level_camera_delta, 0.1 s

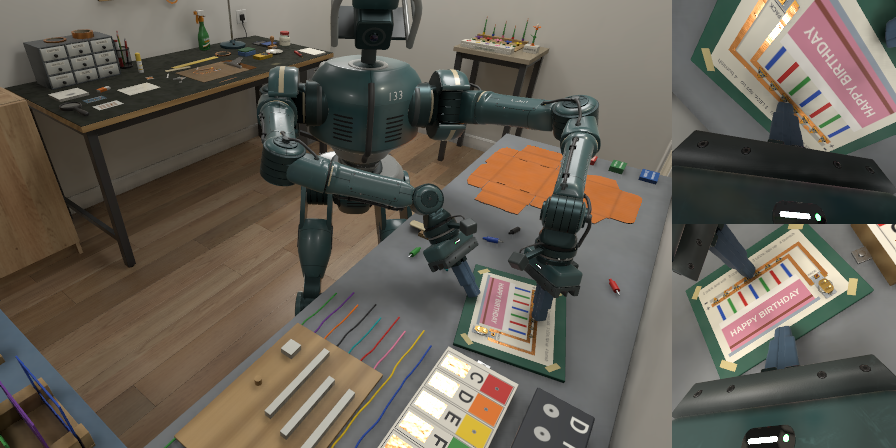R 296 612 656, 48 73 -49, -71 1 -70, 0. L 412 614 597, 2 98 -19, -15 19 97, 0. Base. Camera 635, 2 57 82, 100 -3 0

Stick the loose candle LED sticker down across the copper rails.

R500507500501500501500 L500502500500501500501 B500500500
